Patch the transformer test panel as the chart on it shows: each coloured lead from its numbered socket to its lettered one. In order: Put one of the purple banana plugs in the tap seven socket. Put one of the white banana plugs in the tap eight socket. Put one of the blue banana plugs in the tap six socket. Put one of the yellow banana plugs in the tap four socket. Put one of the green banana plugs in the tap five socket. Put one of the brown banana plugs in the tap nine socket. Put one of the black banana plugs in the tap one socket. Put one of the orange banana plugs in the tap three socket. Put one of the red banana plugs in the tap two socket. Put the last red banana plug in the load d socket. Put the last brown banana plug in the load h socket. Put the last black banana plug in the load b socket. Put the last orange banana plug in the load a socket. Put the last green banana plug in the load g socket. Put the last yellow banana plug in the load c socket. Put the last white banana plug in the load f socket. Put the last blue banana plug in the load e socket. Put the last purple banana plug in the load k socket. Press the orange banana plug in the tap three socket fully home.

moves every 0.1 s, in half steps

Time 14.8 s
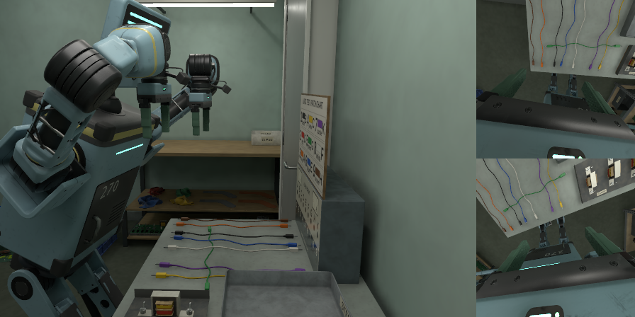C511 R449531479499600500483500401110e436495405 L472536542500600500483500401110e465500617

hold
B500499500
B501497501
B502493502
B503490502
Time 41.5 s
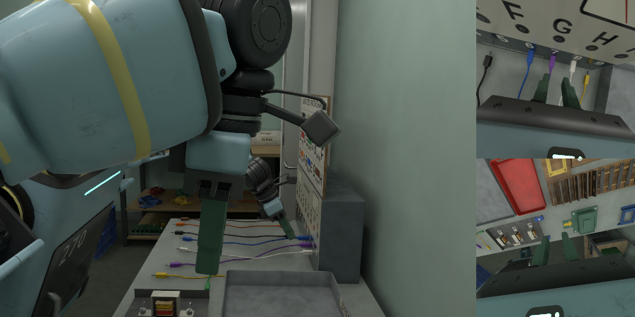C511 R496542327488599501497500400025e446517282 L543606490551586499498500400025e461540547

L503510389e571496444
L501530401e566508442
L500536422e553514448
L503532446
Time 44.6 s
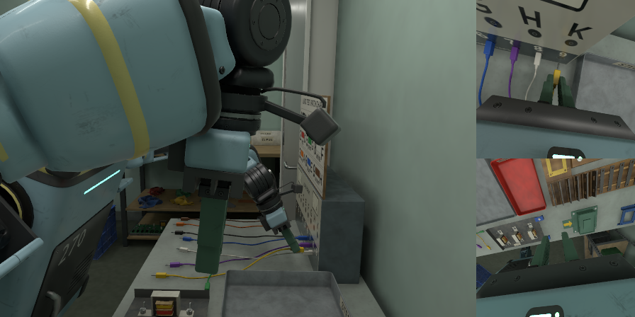C511 R496541327488599501497500400025e446516282 L542605476550587498497500400011e472538538

L493492630500500500500e416504569
L498496634e417508559
L496502633503498499500e423512548
L498498634e425510541
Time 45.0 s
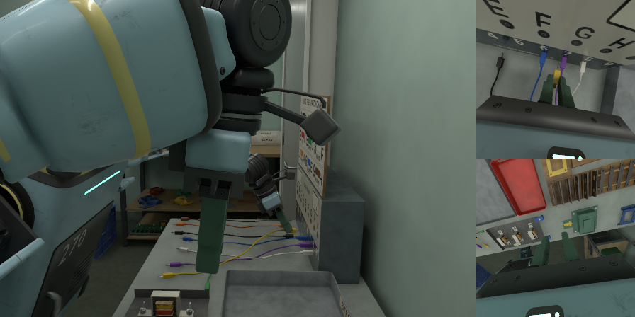C511 R496541327488599501497500400025e446517282 L541604504550587498497500400011e454539551

L497500636e430512534
L498506628e441512525
L504532602
L513554568
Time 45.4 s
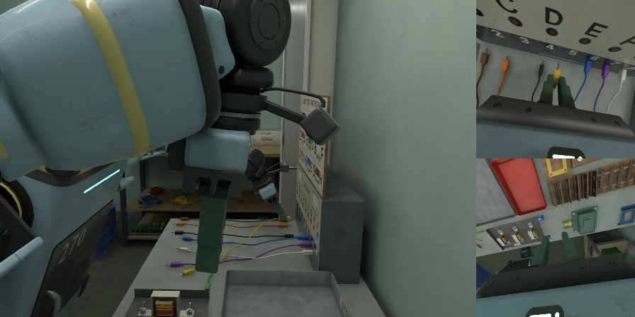C511 R496541327488599501497500400025e446516282 L541607530550586498497499400011e443542557

L525546532
L533522509
L523506499
L509500499
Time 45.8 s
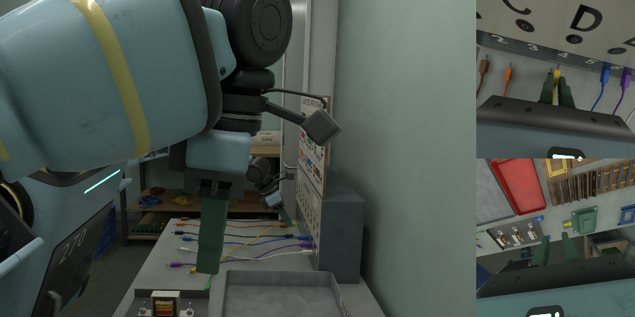C511 R496542327488599501497500400025e446516282 L547613534550587499497500400011e447544555

L502498501
hold
hold
hold
L503500499
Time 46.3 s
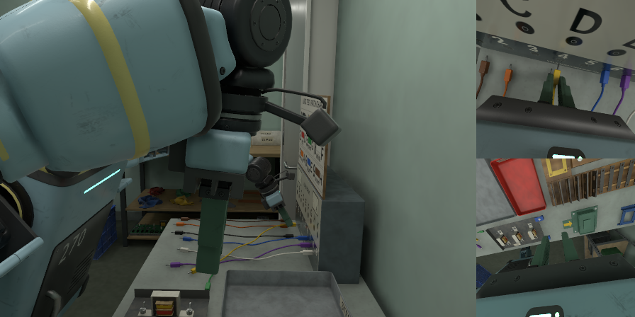C511 R496542327488599501497500400025e446516282 L547613534550586499497500400011e448544555

L504500499
L506502500
L509502499
L511500499501498498500
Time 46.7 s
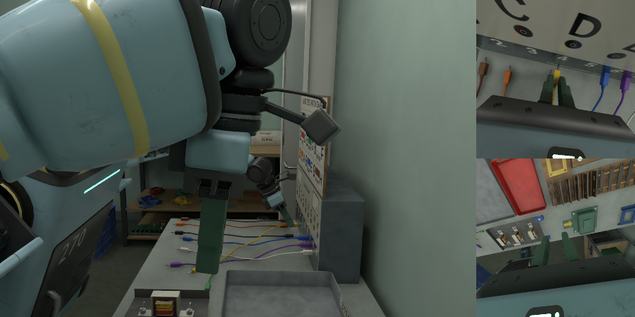C511 R496542327488599501497500400025e446516282 L548614534550586499497500400011e449544554

L513498500
hold
hold
L508498501499500497500
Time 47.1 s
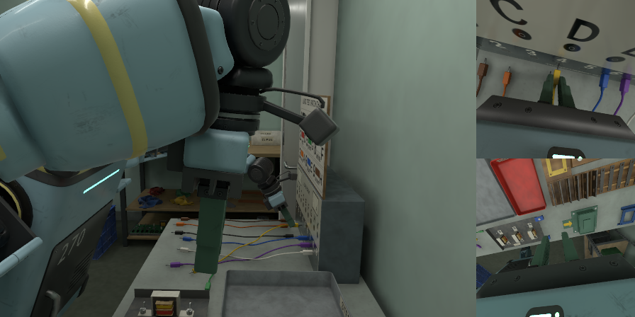C511 R496541327488599501497500400025e446516282 L549613534550587499498500400011e450544554

hold
hold
L516500501
L525500500
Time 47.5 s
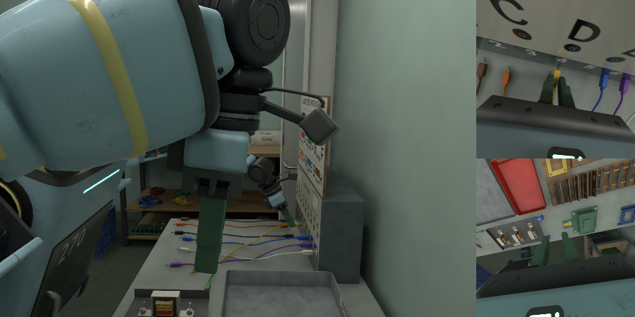C511 R495541327488599501497500400025e446516282 L549614534550587498498500400011e450544553

L533498502
L528496503
L527496502
L520496502e510492495
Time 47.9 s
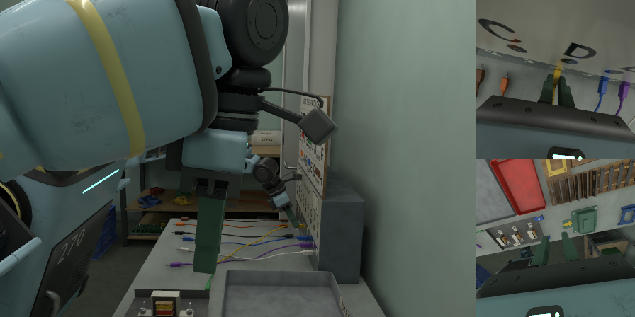C511 R495541327488599501497500400025e446516282 L552614533549587498497500400011e454544552

L505496504
L494496504
L492496504
hold
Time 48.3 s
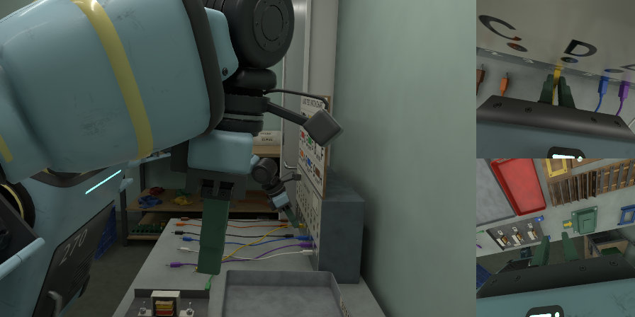C511 R496542327488599501497500400025e446516282 L552614533551586498497500400011e452543552

hold
hold
L495496503500500500511
hold
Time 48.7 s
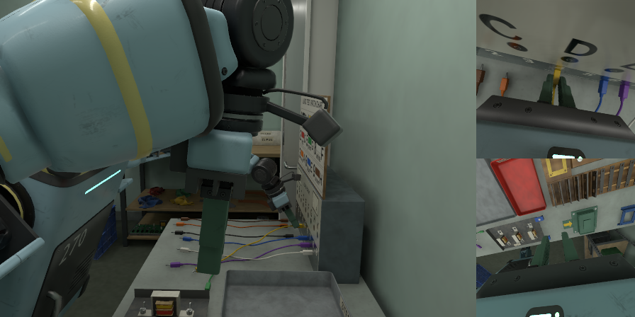C511 R496542327488599501497500400025e446516282 L552614534551586498497500400019e452543553

L496496501
hold
L498500499
L485488501
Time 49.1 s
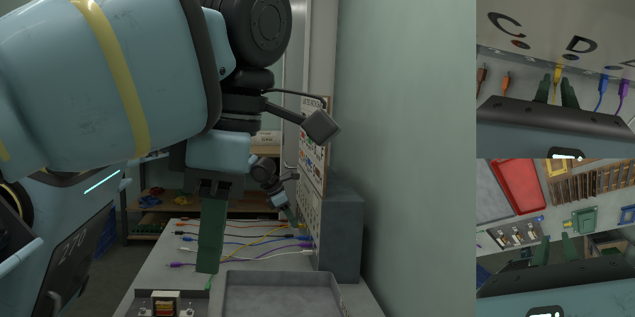C511 R496542327488599501497500400025e446516282 L551613534551586498497500400022e451543553

L468474502500498500503
L448466504500490500500
L430468507500478500500
L413478514500456500500
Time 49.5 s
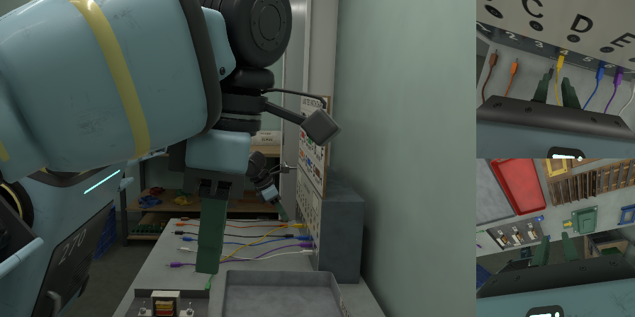C511 R496542327488599501497500400025e446516282 L541607535551586502506500400025e441543557

L402488522500436500500
L391494525499422502500
L384498527499414502500
L381498528499412502500
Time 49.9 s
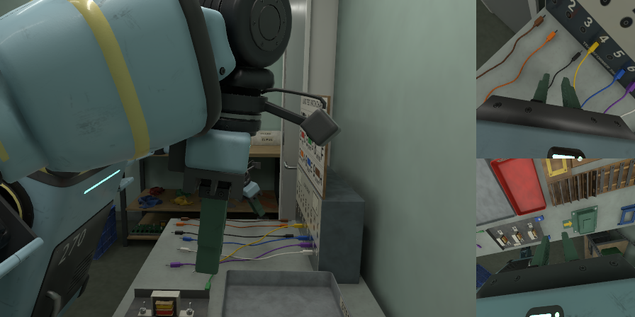C511 R496542327488599501497500400025e446516282 L518605540542586528556499417025e428545561

L379498529499412502500
L377500527499410502500
L379506528499410502500
L391520525499414502500
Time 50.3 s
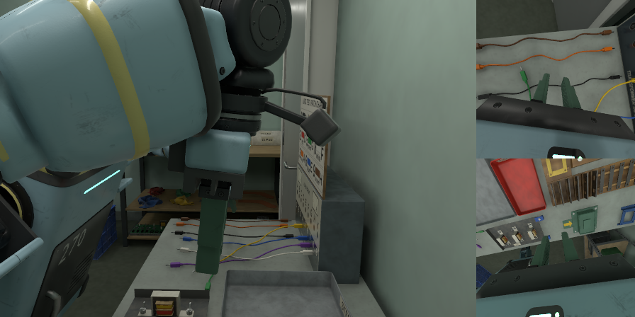C511 R496542327488599501497500400025e446516282 L492605546517586547595499468025e419546562

L407536520499420502500
L434540514499440502500
L459534510499460502500
L479520506499478502500
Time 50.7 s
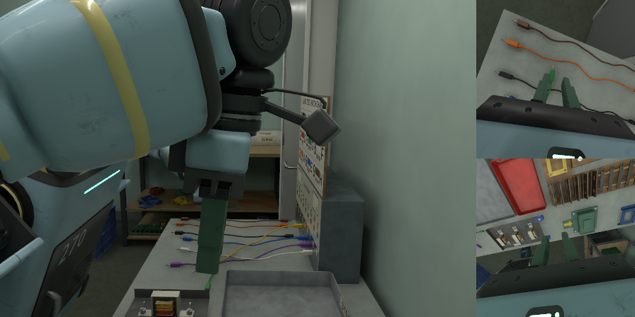C511 R496542327488599501497500400025e446516282 L477612549494586550599499513025e417547562

hold
hold
L501500498
hold
L500500500
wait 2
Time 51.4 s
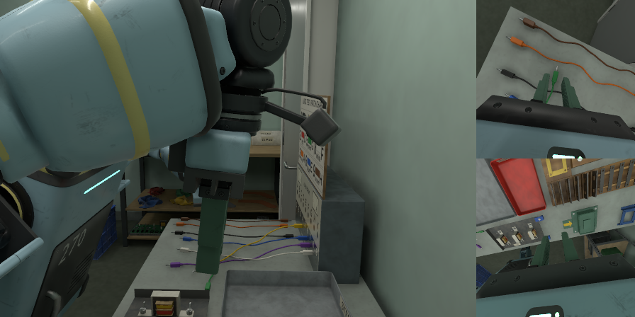C511 R496542327488599501497500400025e446516282 L476613549492586550599500516025e417547562

L499520502506502500500
L501540503514502502500
L501548504512502502500
L501544504508500503500
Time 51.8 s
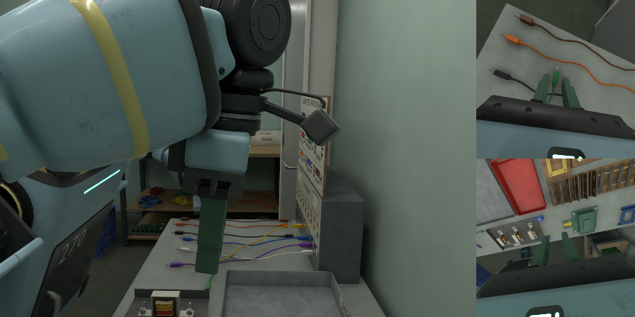C511 R496542327488599501497500400025e446516282 L477620550492583556599500515025e422547561

L499534504
L500522500500500500475
L500512500
L500506500
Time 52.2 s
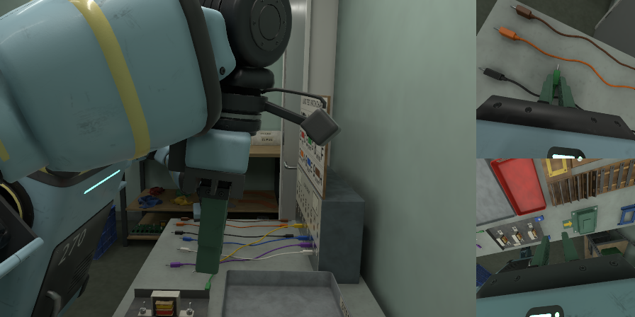C511 R496541327488599501497500400025e446516282 L476625550491582557599500515011e424548561

hold
hold
L502482501500502500500
L505458497500508500500
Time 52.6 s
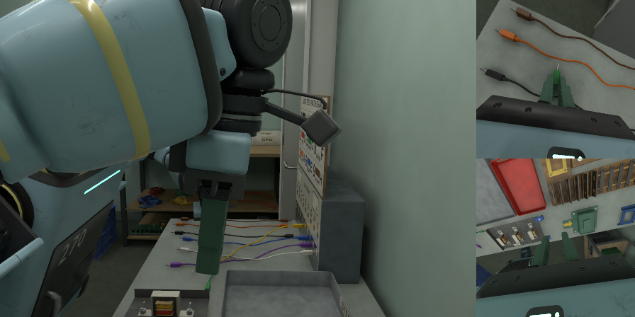C511 R496542327488599501497500400025e446516282 L477622550492582557599500514011e424548561

L525432489498526499500
L545420479498546499500
L569426468498564499500
L587442459498578499500
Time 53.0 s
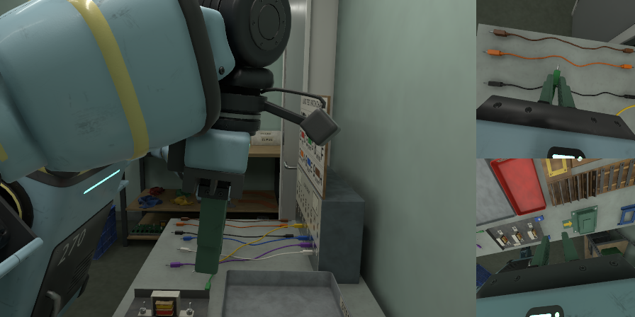C511 R496541327488599501497500400025e446516282 L488607545513583554597500476011e420546562

L602466452497582501500
L606488447497582501500
L609498445497580501500
L608500447497580501500e542492495
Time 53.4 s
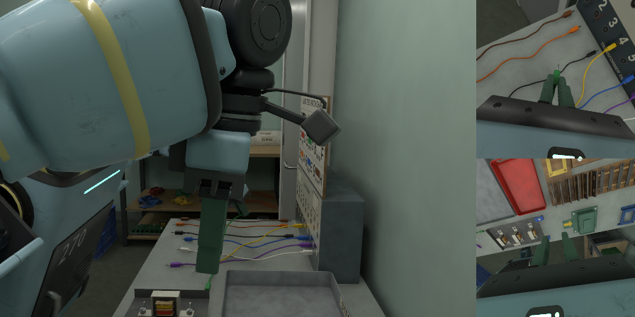C511 R496542327488599501497500400025e446516282 L511604533540585536567500426011e427546561

L610504448497582501500e549490491
L607512449499582502500e552486490
L599532457499578504500e556498485
L588542468499570502500e556500483
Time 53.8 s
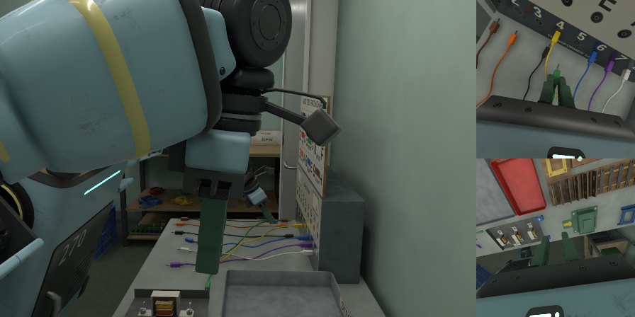C511 R496541327488599501497500400025e446517282 L533608523551586508515500401011e438544558

L571542481497548501500
L558526492498524499500
L546510496500510500500
L532504498
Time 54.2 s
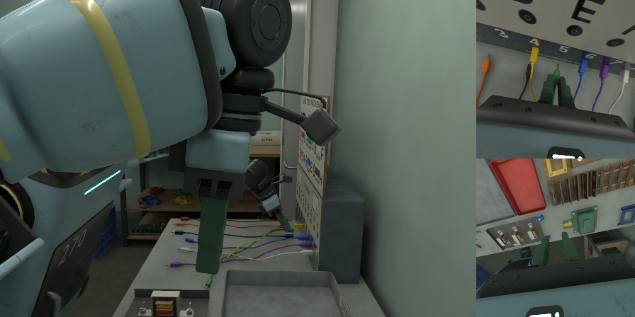C511 R496542327488599501497500400025e446517282 L544613521551586498497500400011e448544554

L516502501
hold
hold
L500500500
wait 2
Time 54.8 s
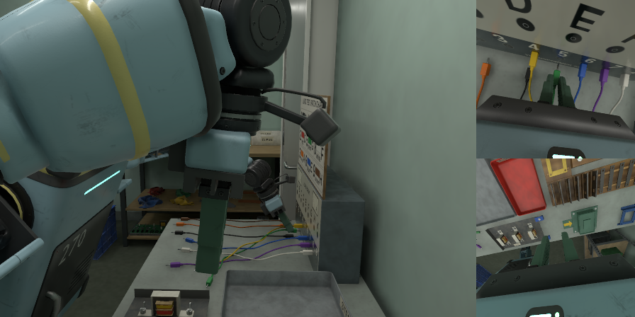C511 R496542327488599501497500400025e446517282 L546613521551586499497500400011e450544554

hold
L506502500
L513504500499500502500
L515504499
L513502498
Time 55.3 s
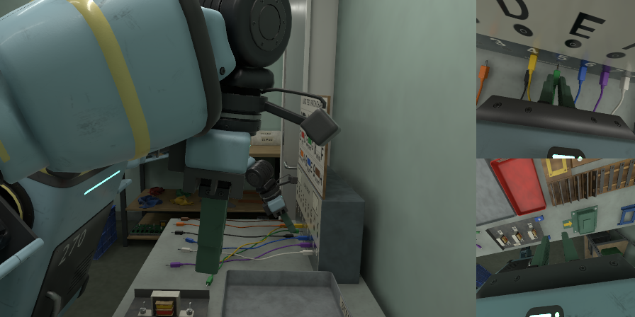C511 R496542327488599501497500400025e446517282 L548614521550586498497500400011e452544552

L511500499
L511500499
hold
hold
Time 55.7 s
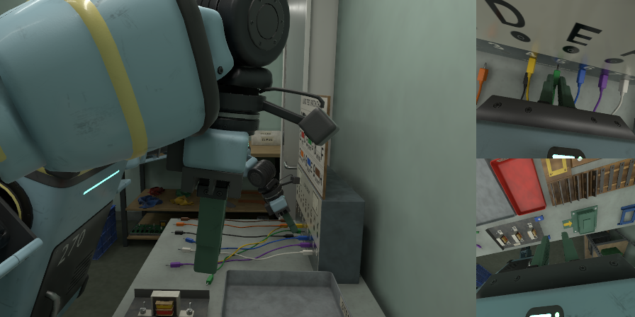C511 R495541327488599501497500400025e446517282 L549613521551586498497500400011e454544552

hold
hold
hold
L512504502
L520504502
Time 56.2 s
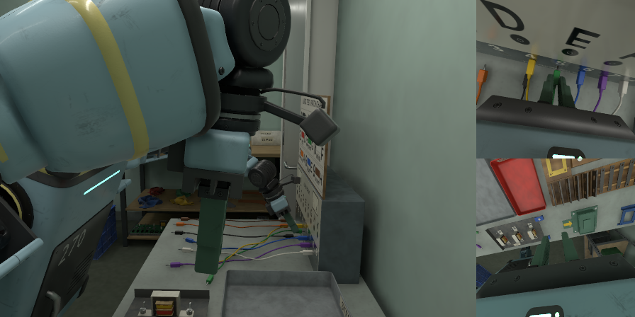C511 R496541327488599501497500400025e446517282 L550613521551586498497500400011e454544551

L525504502
L529504501
L529502501
L525502502
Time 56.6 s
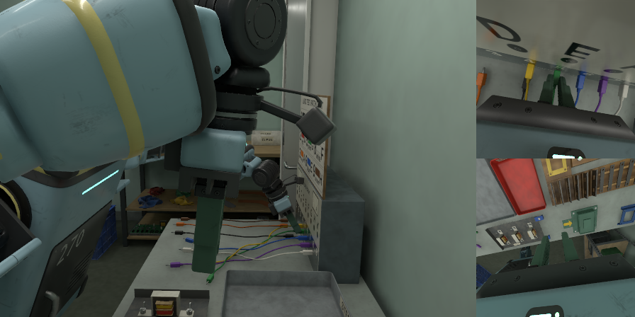C511 R495541327488599501497500400025e446517282 L552614521549587498497500400011e457544550

L506500502
L495500503e489496507
Le490492505
L496498501
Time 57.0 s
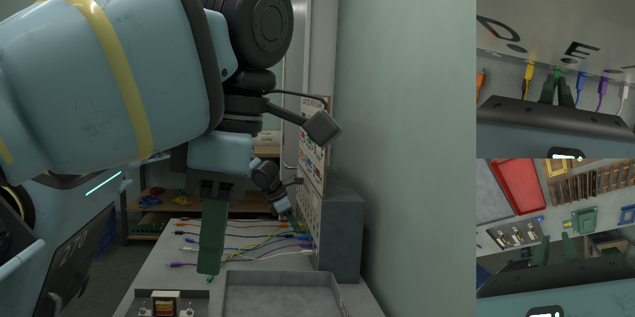C511 R496542327487599501497500400025e446517282 L552614521551586498497500400011e456544551

L496498501
hold
L496498501500500500511
hold
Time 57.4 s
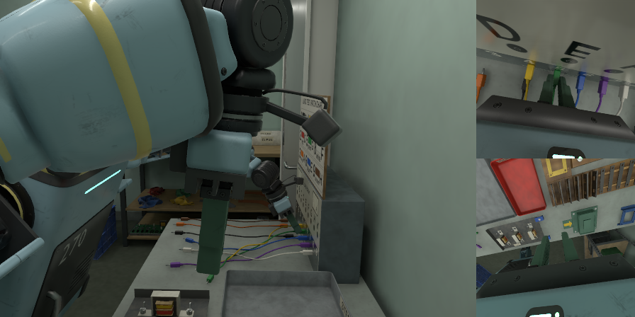C511 R496542327488599501497500400025e446516282 L552614521551586498497500400018e456544551

hold
hold
L498500499
L483488501
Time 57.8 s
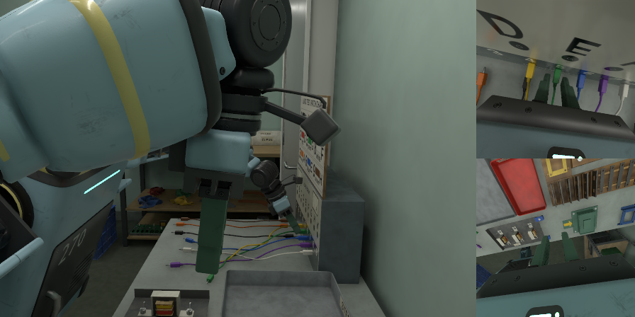C511 R496542327488599501497500400025e446516282 L551614521551586498497500400022e455543551

L466472506500500500503
L459464529
L462466559
L477478594
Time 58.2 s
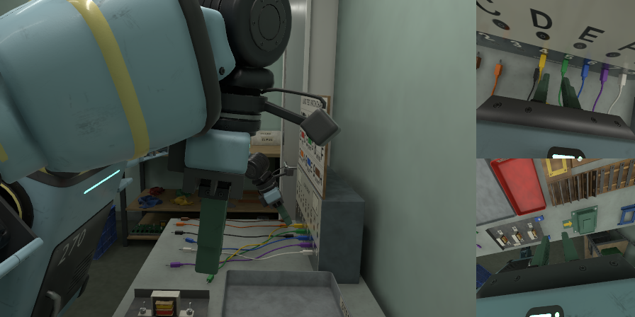C511 R496542327488599501497500400025e446516282 L544607527551586498497500400025e445543556

L491490621502498501500
L498498632
L500500635
L500516628499500502500
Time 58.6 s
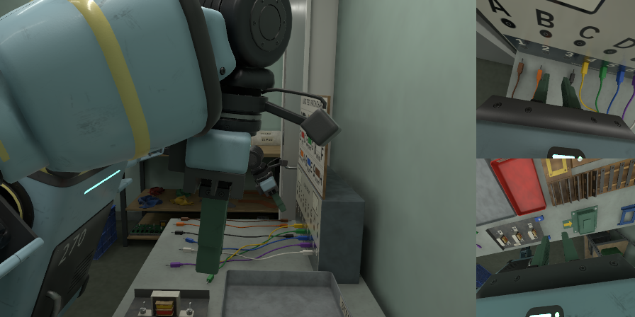C511 R496542327488599501497500400025e446516282 L543606554550586499498500400025e439544558

L500532616e518504496
L501538587
L501530555
L499520523
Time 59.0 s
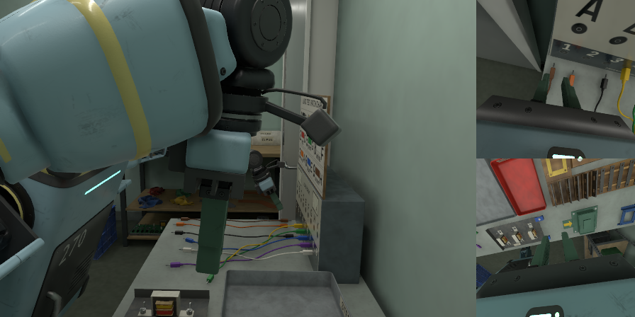C511 R496542327488599501497500400025e446517282 L543612573550587498498499400025e442546557

L500508506
hold
hold
hold
L508520501
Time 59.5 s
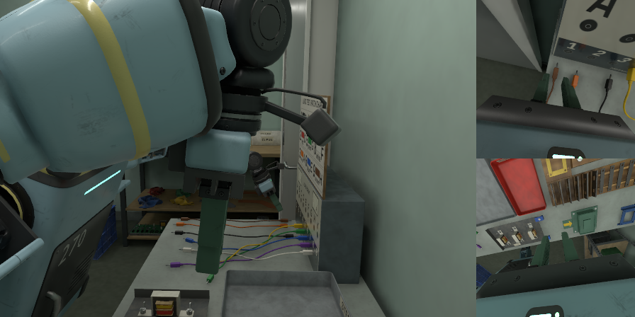C511 R496542327488599501497500400025e446517282 L543613574550587499498500400025e443546557

L515540501
L515548499
L513544500
L506532500
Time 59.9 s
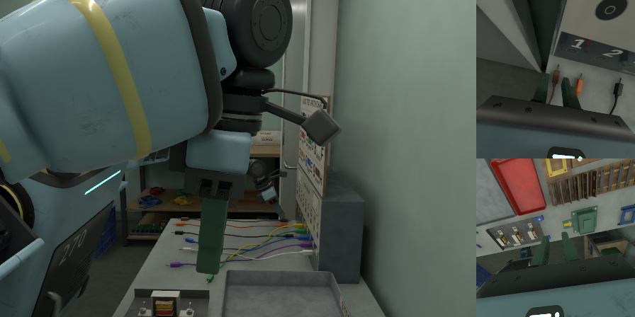C511 R496542327488599501497500400025e446517282 L546622574550587499498500400025e448549554

L500518500500500500475
L499508502
hold
L500502500
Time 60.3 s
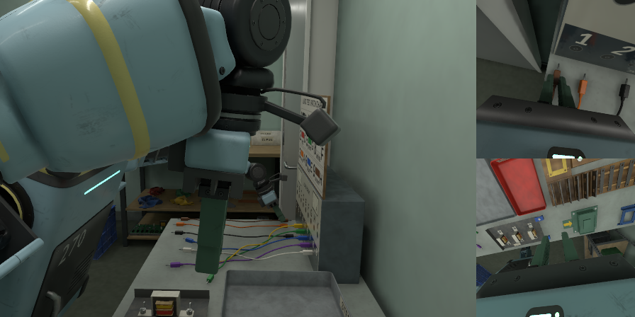C511 R496541327488599501497500400025e446517282 L546625574550587499498500400011e449550554

hold
hold
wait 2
L498478499
L496450499
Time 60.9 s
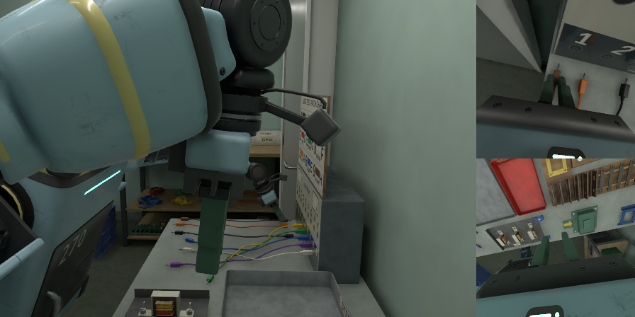C511 R496542327488599501497500400025e446517282 L546624574550587499498500400011e448550554

L494416492
L492402474e461466515
L490424436e464470513
L492462396
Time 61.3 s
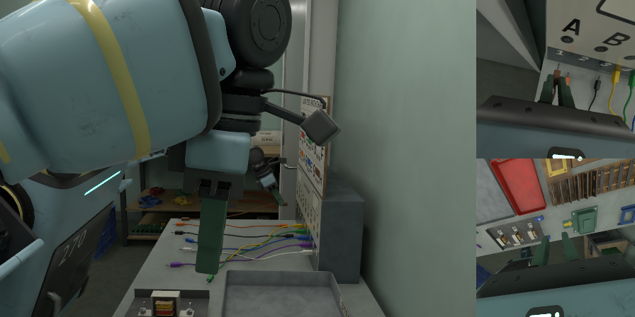C511 R496542327488599501497500400025e446517282 L544606568550587499498500400011e441544557

L495486376501502498500
L496498372
L494500372
L495500370e526490492
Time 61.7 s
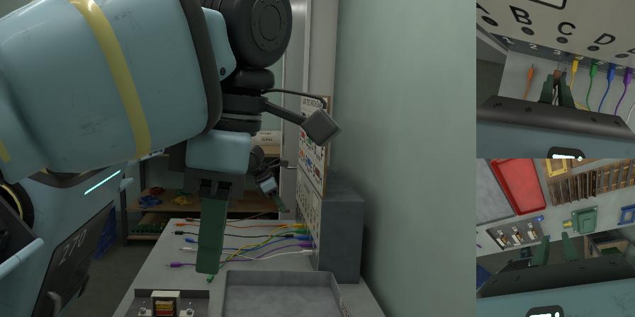C511 R496542327488599501497500400025e446517282 L543605541551586499497501400011e440543558

L495500370
L495500370
L494502372
L494502372e560488471
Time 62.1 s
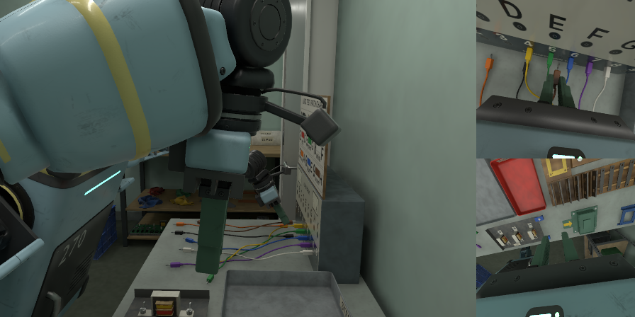C511 R496541327488599501497500400025e446517282 L541605513551586499497501400011e449541554

L494500372e564486466
L494500372e571490458
L494502372497500501500e576492447
L496508379e576496441
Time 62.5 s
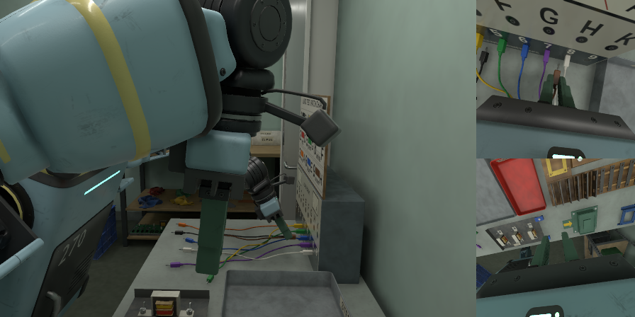C511 R496542327488599501497500400025e446517282 L540605486550586499497501400011e464539545

L505528407e564508445
L511556441e551524454
L526544473
L532520492
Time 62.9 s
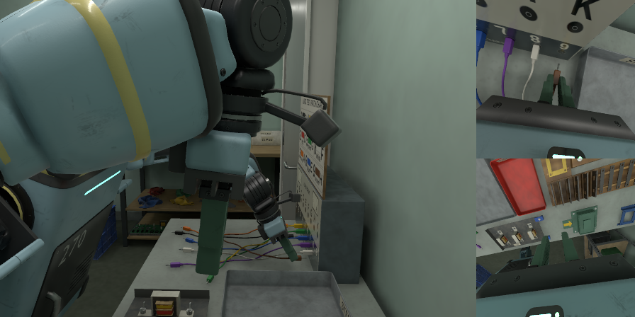C511 R496542327488599501497500400025e446517282 L541612472550586499497501400011e475542535

L521504499
L506502500
hold
hold
hold
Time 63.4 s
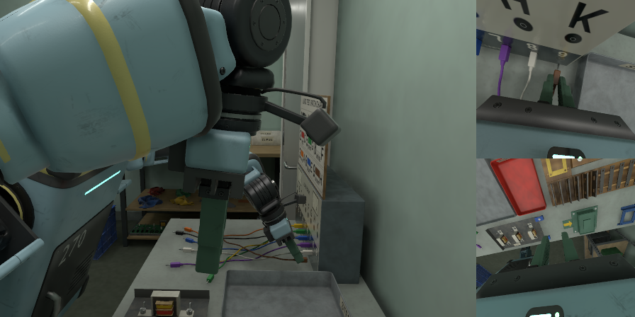C511 R496542327488599501497500400025e446517282 L545614471551586499497500400011e477543533

L504500501
L508500503
L510500501500498500500
L511500499
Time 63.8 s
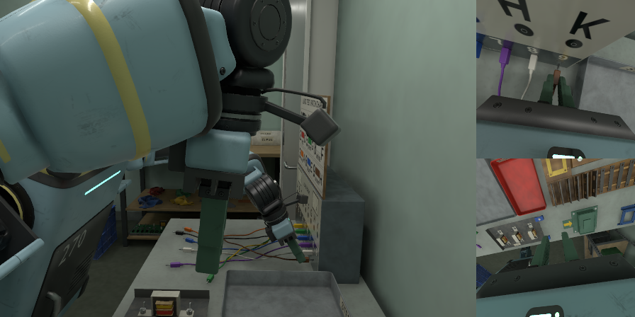C511 R496542327488599501497500400025e446517282 L547614472551586499498500400011e477543533

L513500500
L511500499
L509500499
hold
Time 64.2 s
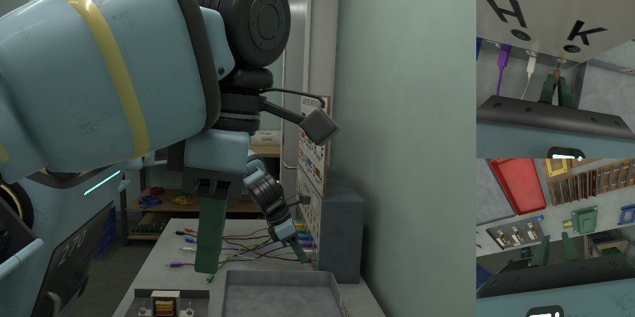C511 R496541327488599501497500400025e446517282 L548614471550587499498500400011e478543532

L506498502
hold
hold
L512496502
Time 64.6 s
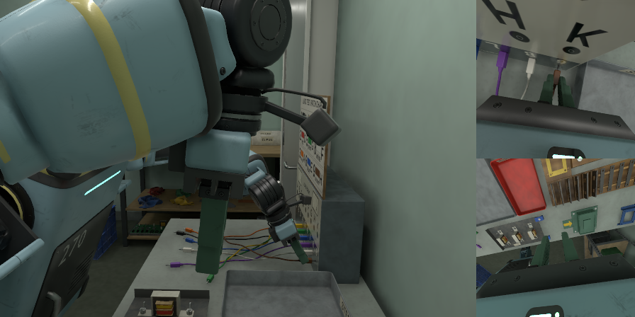C511 R496542327488599501497500400025e446517282 L548614471550587499498500400011e478543532

L520496502
L527496502
L528496503
L527498502
